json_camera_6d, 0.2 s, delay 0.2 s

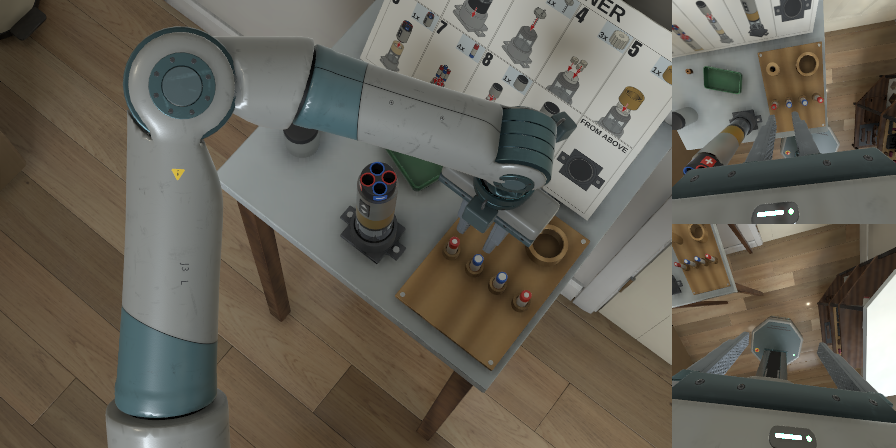R 248 332 860, 0 33 94, 50 81 -29, 128. L 181 11 1171, -1 33 94, 77 60 -21, 30. Camera 1253, -1 -33 -94
{"right": {"position": [0.248, 0.332, 0.860], "rotation": [0.865, -0.474, 0.164, 0.501, 0.815, -0.292], "gripper": 0.128}, "left": {"position": [0.181, 0.011, 1.171], "rotation": [0.638, -0.726, 0.257, 0.770, 0.603, -0.207], "gripper": 0.030}}

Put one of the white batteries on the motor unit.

{"right": {"position": [0.248, 0.332, 0.860], "rotation": [0.865, -0.474, 0.164, 0.501, 0.815, -0.290], "gripper": 0.128}, "left": {"position": [0.194, 0.037, 1.228], "rotation": [0.646, -0.722, 0.248, 0.763, 0.609, -0.215], "gripper": 0.030}}
